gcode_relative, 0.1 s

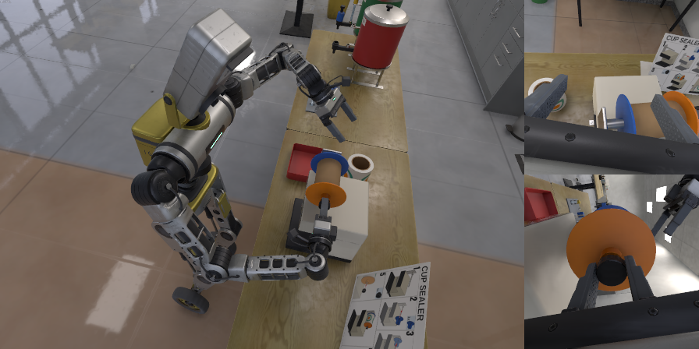R 474 19 320, -14 99 0, -10 -1 99, 34. L 464 248 460, 76 -10 -64, -13 -99 0, 110. Base. Camera 449 -582 1134, -19 61 -77, 93 36 5

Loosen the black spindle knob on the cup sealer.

T1 G91 G1 X-0.1 Y-0.3 Z-0.2 A0.1 B-0.2 C0.0 S24.7
